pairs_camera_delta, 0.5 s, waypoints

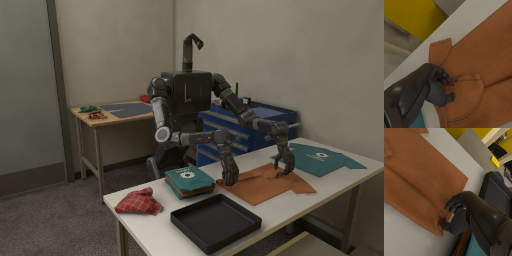R 174 253 1405, -20 83 51, 56 53 -64, 32, tips 14 23 125, 21 71 125, 4 70 125, -12 71 122, -28 73 109. L 464 223 1521, -20 83 52, -56 -53 64, 32, tips 15 -24 125, 21 -70 126, 4 -70 126, -13 -71 122, -28 -73 109. Base. Camera 1482, 2 -96 -29

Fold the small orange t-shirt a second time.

R: position x=+27 y=-33 z=-47 rotation rx=-14.7 ry=+2.9 rz=-10.4 grip=+1 thumb thumb_x=+0 thumb_y=+0 thumb_z=+0 index index_x=+0 index_y=+0 index_z=+0 middle middle_x=+0 middle_y=+0 middle_z=+0 ring ring_x=+0 ring_y=+0 ring_z=+0 little little_x=+0 little_y=+0 little_z=+0 | L: position x=+26 y=-33 z=-47 rotation rx=-14.8 ry=+2.9 rz=-10.3 grip=+1 thumb thumb_x=+0 thumb_y=+0 thumb_z=+0 index index_x=+0 index_y=+0 index_z=+0 middle middle_x=+0 middle_y=+0 middle_z=+0 ring ring_x=+0 ring_y=+0 ring_z=+0 little little_x=+0 little_y=+0 little_z=+0 | base forward=+1 left=+0 turn_left=+0.0
